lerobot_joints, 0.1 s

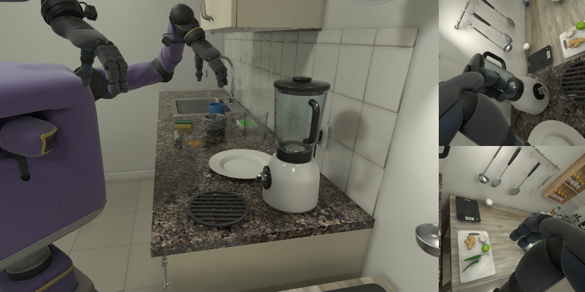R joints 128 -1 -80 87 -94 100 -92, 406 81 401, 0 0 -100, 100 0 0, 83, tips 17 -11 104, 26 92 107, 7 92 107. L joints 28 91 17 117 88 -95 10, 370 472 359, 2 23 -97, -98 17 2, 83, tips 17 11 104, 26 -92 107, 7 -92 107. Torso joints 396. Camera 881 -226 482, -52 77 -37, 83 56 0
{"right_j1.pos": 127.9, "right_j2.pos": -1.0, "right_j3.pos": -79.9, "right_j4.pos": 87.3, "right_j5.pos": -93.5, "right_j6.pos": 100.0, "right_j7.pos": -92.3, "right_grip.pos": 100, "right_thumb_x.pos": 16.7, "right_thumb_y.pos": -10.8, "right_thumb_z.pos": 104.2, "right_index_x.pos": 26.3, "right_index_y.pos": 91.7, "right_index_z.pos": 106.6, "right_middle_x.pos": 7.2, "right_middle_y.pos": 91.7, "right_middle_z.pos": 106.6, "left_j1.pos": 28.3, "left_j2.pos": 90.8, "left_j3.pos": 16.9, "left_j4.pos": 116.7, "left_j5.pos": 88.0, "left_j6.pos": -95.0, "left_j7.pos": 10.3, "left_grip.pos": 100, "left_thumb_x.pos": 16.8, "left_thumb_y.pos": 10.8, "left_thumb_z.pos": 104.2, "left_index_x.pos": 26.3, "left_index_y.pos": -91.8, "left_index_z.pos": 106.6, "left_middle_x.pos": 7.2, "left_middle_y.pos": -91.8, "left_middle_z.pos": 106.6, "t1.pos": 395.6}

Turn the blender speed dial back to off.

{"right_j1.pos": 128.0, "right_j2.pos": -1.0, "right_j3.pos": -79.8, "right_j4.pos": 87.2, "right_j5.pos": -93.5, "right_j6.pos": 100.1, "right_j7.pos": -92.4, "right_grip.pos": 100, "right_thumb_x.pos": 16.7, "right_thumb_y.pos": -10.8, "right_thumb_z.pos": 104.2, "right_index_x.pos": 26.3, "right_index_y.pos": 91.7, "right_index_z.pos": 106.6, "right_middle_x.pos": 7.2, "right_middle_y.pos": 91.7, "right_middle_z.pos": 106.6, "left_j1.pos": 29.5, "left_j2.pos": 85.5, "left_j3.pos": 9.5, "left_j4.pos": 117.0, "left_j5.pos": 77.7, "left_j6.pos": -92.7, "left_j7.pos": -2.1, "left_grip.pos": 100, "left_thumb_x.pos": 16.7, "left_thumb_y.pos": 10.8, "left_thumb_z.pos": 104.2, "left_index_x.pos": 26.3, "left_index_y.pos": -91.8, "left_index_z.pos": 106.6, "left_middle_x.pos": 7.2, "left_middle_y.pos": -91.8, "left_middle_z.pos": 106.6, "t1.pos": 394.4}
